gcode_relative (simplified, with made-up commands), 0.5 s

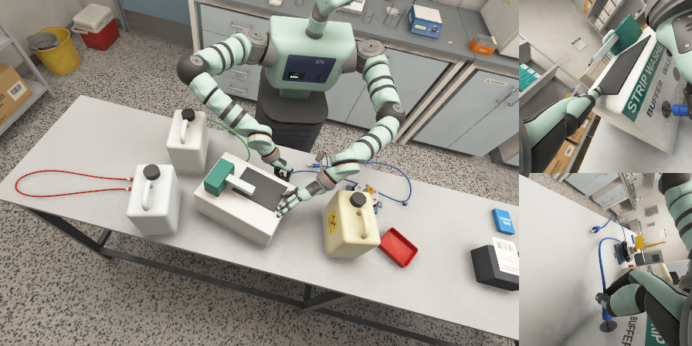R 530 -112 47, 41 -4 -91, 7 100 -1, 0, tips 22 47 99, 15 48 105, 5 38 53. L 637 -78 97, 11 -18 -98, -54 81 -21, 27, tips 47 -87 62, 22 -121 80, 4 -132 82. Base. Camera 987 -289 853, -52 11 -85, 3 99 11

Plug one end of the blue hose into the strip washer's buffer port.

T1 G91 G1 X0.1 Y-0.5 Z0.6
T2 G91 G1 X0.0 Y0.0 Z0.0 A0.0 B0.0 C0.0 S10.9
T2 M100 (middle) -0.4 3.1 2.0
